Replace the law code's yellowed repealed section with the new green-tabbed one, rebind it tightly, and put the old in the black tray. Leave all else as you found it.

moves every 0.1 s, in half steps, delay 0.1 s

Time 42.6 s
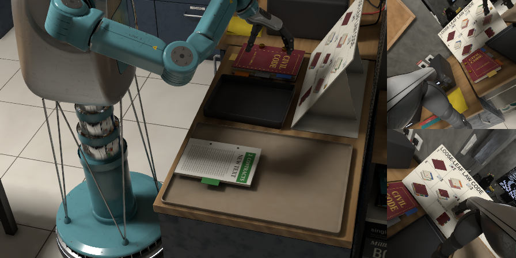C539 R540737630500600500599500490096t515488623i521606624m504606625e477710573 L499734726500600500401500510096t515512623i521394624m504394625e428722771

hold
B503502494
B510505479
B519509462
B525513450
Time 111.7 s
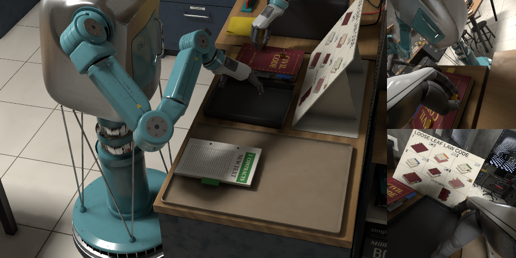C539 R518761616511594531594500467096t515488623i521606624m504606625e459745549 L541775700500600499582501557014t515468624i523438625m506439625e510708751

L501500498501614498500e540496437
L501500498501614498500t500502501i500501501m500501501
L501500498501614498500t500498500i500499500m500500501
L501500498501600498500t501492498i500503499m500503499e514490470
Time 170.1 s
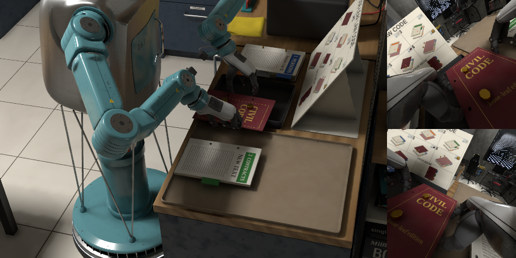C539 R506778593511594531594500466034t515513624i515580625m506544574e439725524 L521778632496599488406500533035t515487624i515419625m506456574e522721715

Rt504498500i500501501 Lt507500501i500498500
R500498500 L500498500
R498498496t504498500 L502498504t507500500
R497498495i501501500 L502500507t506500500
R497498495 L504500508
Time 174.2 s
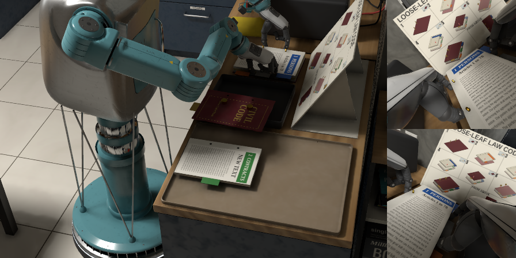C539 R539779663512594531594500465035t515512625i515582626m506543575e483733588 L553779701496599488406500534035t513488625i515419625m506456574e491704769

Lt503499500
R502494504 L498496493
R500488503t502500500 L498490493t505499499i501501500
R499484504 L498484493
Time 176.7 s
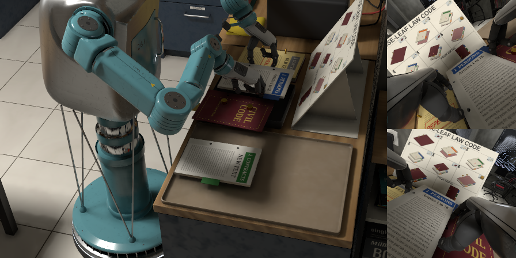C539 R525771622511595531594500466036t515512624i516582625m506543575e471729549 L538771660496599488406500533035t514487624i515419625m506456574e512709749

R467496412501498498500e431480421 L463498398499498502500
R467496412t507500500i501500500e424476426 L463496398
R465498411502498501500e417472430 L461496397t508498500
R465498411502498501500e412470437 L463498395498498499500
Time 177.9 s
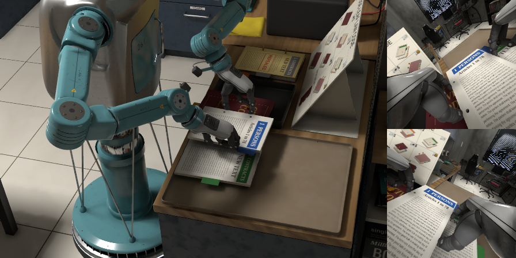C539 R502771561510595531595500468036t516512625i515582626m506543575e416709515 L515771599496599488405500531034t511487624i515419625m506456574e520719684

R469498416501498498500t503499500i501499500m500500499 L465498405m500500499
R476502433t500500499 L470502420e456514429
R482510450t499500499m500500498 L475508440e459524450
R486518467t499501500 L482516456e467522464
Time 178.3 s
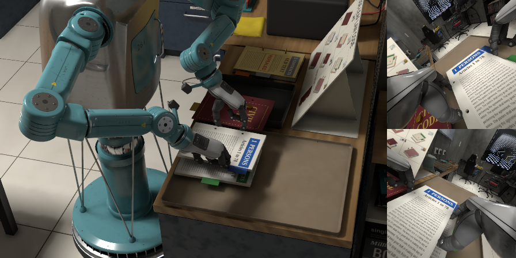C539 R496771544511594531595500469036t515512624i514582626m506544574e402703516 L508771582496599489404500530034t511487624i514419625m506456573e512720666

R490522478 L487520468
R495516491 L493514481
hold
hold
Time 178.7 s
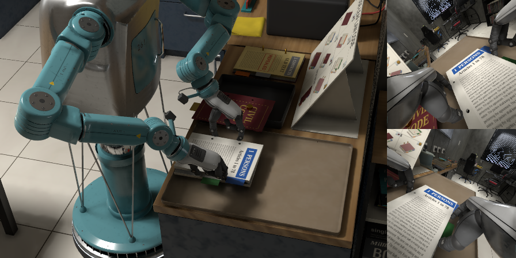C539 R494775539510594531595500469035t514513625i514582626m506544573e400702516 L507775577496599488404500530034t511487624i515419625m506456573e507724660

hold
R503502505502494501500 L495500496499496502500
R506504505502490501500 L493504496499492502500
R506508505i501498500 L493508496499494502500
R503510505 L495510496
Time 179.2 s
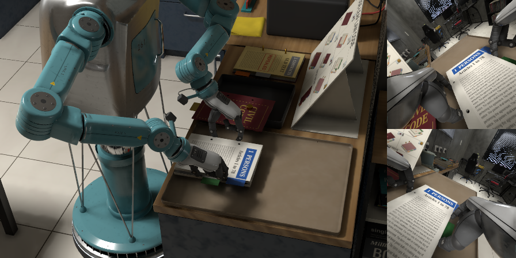C539 R494776539509594532596501472035t514513625i514582626m506544573e401702516 L506775577496599488404500527034t511487624i515419625m506456573e506725660

hold
L498502496500500500500
hold
hold
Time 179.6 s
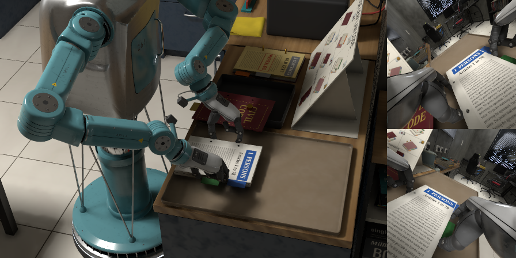C539 R495777539508594532596501472035t513513625i514582626m506544573e402703516 L506777577496599488403499526034t511487624i515419625m506456573e505725660

R500500506 L500498500
R499500502i502499500 L500498503
R498500499t502499500i501500500m500500501 L499498504t504501500i501499500m500500501
R498500496t502498500i501501500 L500500506t503501500i500498500m500500502
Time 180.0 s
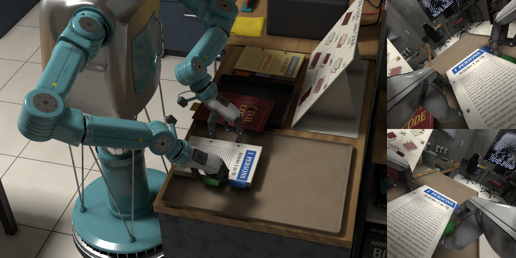C539 R494777539509594532596501473035t514513625i514582626m506544573e402703516 L506777577496599488403499526034t512487624i515419625m506456573e505726660

R498500496 L502500507t502501500
R497500495500498500500t501498500m500500501 L504500508t502501500
R498496496i500501500 L503496505t501501500
R500490497 L502490501
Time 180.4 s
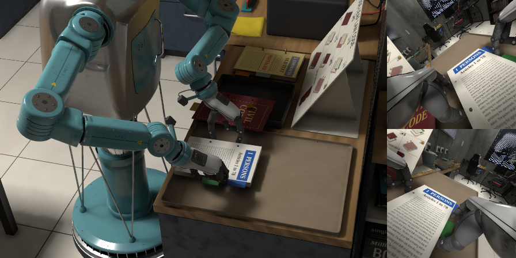C539 R494777538508594532596500473037t515511625i515583626m506543574e401703516 L506777579496599488403499526036t515488624i515418625m506456574e506726661

R498478499 L500478500
R500468500 L500468503
R504468511 L504468514
R505474528 L508474528t499499500
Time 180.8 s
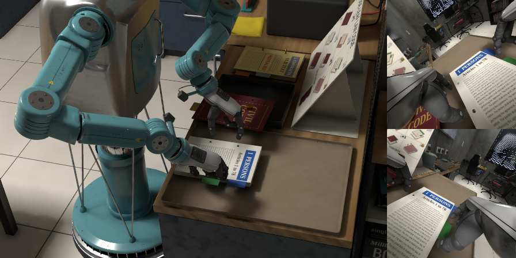C539 R494773538508594532596500474038t515510625i515583626m506543574e400701516 L506773579496599488403499526037t515489624i515418625m506456574e507724661

R512482552500502500500t500501500i500499500m500500499 L515482554500502500500e534492547
R515488575500504500500m500501500 L519490576500504500500t500499500i500501500e543494570
R518494591500504500500m500500499 L525496592500504500500e543500586
R521498596500504500500t500501500i500499500m500500501 L525500597500504500500e538502595
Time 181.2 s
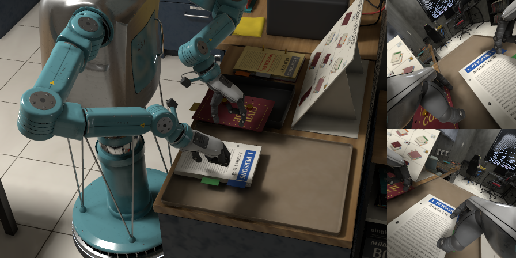C539 R496769548509594532596501472037t516511625i515583626m506544574e402702516 L509769590496599487404500527036t515488624i515418625m506456574e514723671

R520500598500506500500m500499500 L527500598502504501500e531500600
R520500598500506500500i500498500m500500501 L527500598502506501500i500501500e524496602
R520502595500506500500i500499500m500500499 L525502594500506500500t500499500e519494602
R519502589 L523504590500504500500e510492597
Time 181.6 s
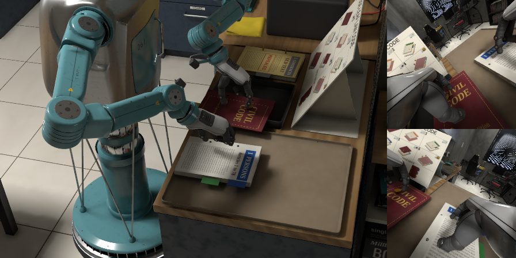C539 R501768569510594531595500469036t516511625i515582626m506543574e416709515 L515768610496599487405500530036t515488624i515419625m506456574e521723692

R515504578501502498500i500499500m500500499 L520506579
R511506567e567530523 L517506567
R510508553 L515508554
R511508540t500501500m500500501 L512508542
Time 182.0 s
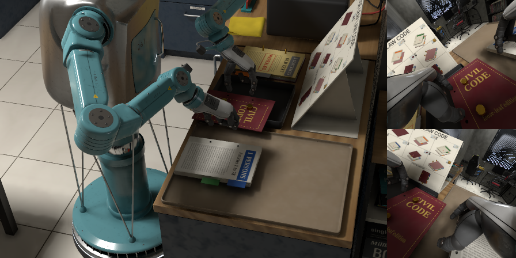C539 R504769586511594532594500467035t515512625i515581626m506544573e432718519 L519769628496599487405500532035t515487624i515419625m506456574e523722711

R505506522 L505504522
hold
L500500500
hold
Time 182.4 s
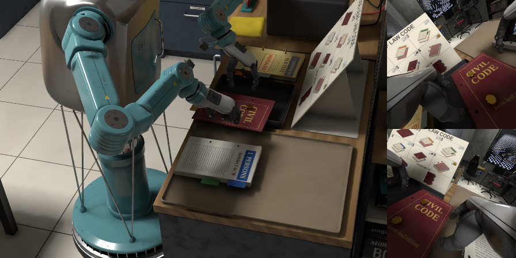C539 R506770591511594532594500467034t515512625i515580626m506543574e438721521 L521770633496599487405500532035t515487624i515419625m506456574e522722718

R500502500 L500502500500502500500
R496510499500504500500 L500512500500504500500
R491520495500506500500 L500524500501506498500
R493528496 L500530500
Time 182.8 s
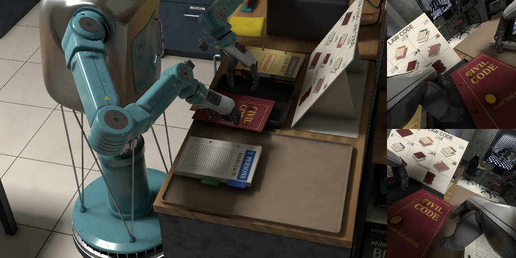C539 R505771591512594532594500466034t515512625i515580626m506544574e438721522 L521771633495599487406500534035t515487624i515419625m506456574e522722718

R497530500 L501530498e496508499
R500522506 L500522494
R505512509 L496510492
R504506511 L496504489
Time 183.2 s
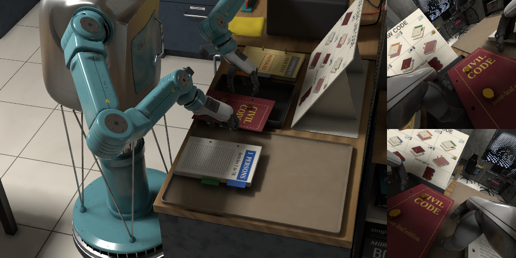C539 R504777591512594531593500464034t515512625i515580626m506544574e437724522 L521777633496599488406500535035t515487624i515419625m506456574e521724718

R504502511 L496502489
hold
R502498504 L498498496
R500492503500500500500i500501500 L498494496499500502500
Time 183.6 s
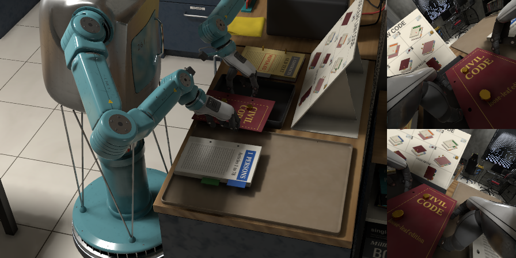C539 R505778593512594531593500464034t514512625i515580626m506544574e439725523 L520778631496599488406500535034t513487624i515419625m506456574e521725716

R500486503 L498486496t503500500
R500480503 L498480499
R500476503t503501500i501500500 L498476499t504500501i501500501
R502474504 L498474499
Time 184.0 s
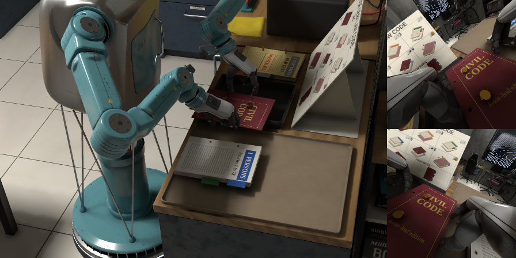C539 R505775593512594531593500464034t513513625i514581626m506544574e439724523 L520775631495599488406500535035t513487624i514419625m506456574e521724716

R500476503 L500474497
R500484503t504500500 Lt504500500
L497494497i501500500
hold
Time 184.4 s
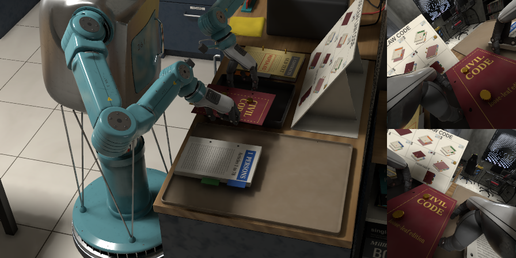C539 R505771593512594531593500464034t514513624i515581626m506544574e439723523 L520771631495599488406500535035t514487625i515419626m506456574e522722716

Rt504500500 Lt504500500
R500498500t505500500 L498498493t505500500
R497498485 L495498478i501501499
R494498464500498500500t505500500 L489498457500498500500e506500450
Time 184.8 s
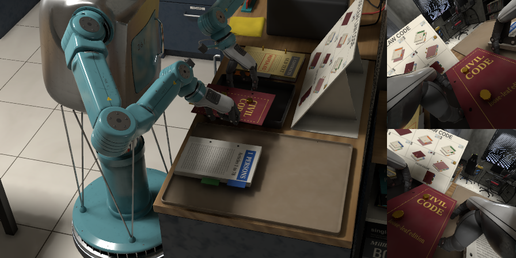C539 R505771592512594531593500464034t514513624i515581625m506544574e439723523 L520771631495599488406500535035t514487624i515419626m506456574e522722716

R488498437500496500500t505500500i501500499 L480498431e505504423
R483498418501496498500 L475496411500496500500e499508402
R482498409501496498500t505500500 L473496404t505499500e492508394
R482498406501496498500t505500500i501499500 L472496400498496499500e484506395
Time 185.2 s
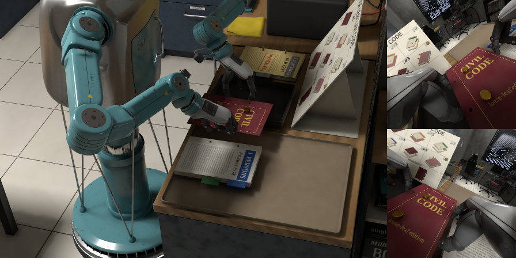C539 R502771577511594531594500466034t514513624i515581625m506544574e426716517 L517771616496599489406499533035t514488624i515419625m506456574e522723701

R480496405500494500500 L473496399497496500500e477504397
R480496405 L473496399497496500500e470502399
R482498406503496500500t505500500 L473498402498496499500i500500501e465500402
R483498412501496498500i501499501 L475498406498496499500t506499500e459498408
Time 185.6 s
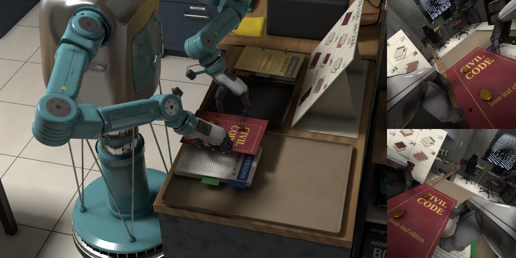C539 R497771556510595531595500469034t515513624i515580625m506544574e409706515 L511771596496599488405500530034t514487624i516419625m506456574e518724680

R485500427501496498500t505501501 L478500421497496500500e461496425
R490506444 L482506438
R493514462 L487514453
R493520474 L490518465
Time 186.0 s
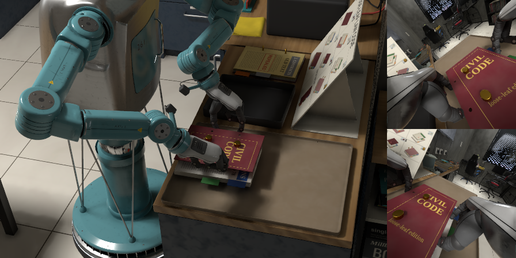C539 R494772541509594532596500471034t515513625i516580625m506544574e400702516 L507772581496599488404500528034t515487624i515419626m506456574e510723665

R498514487 L494510479
Rt504500500i500499500
Ri500500501
Ri500500501 Li500501499
Ri501500500 L497500495t506500500
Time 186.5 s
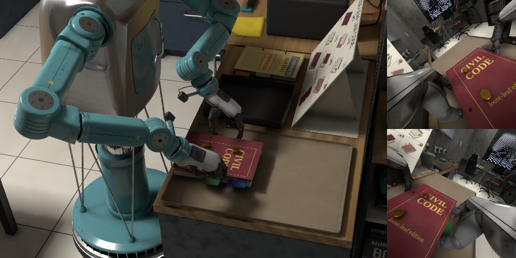C539 R494774538509594532596500471034t515513625i515581626m506544574e400702516 L506774578496599488404500528034t515487624i515419626m506456574e507724661

R502504504501498498500i500501500 L497504495500498500500t507500500
R503510503501496498500 L497508495501496498500
R505514504i500500499 L497510495t507499500
R502514504503500500500t502500500 L495510496
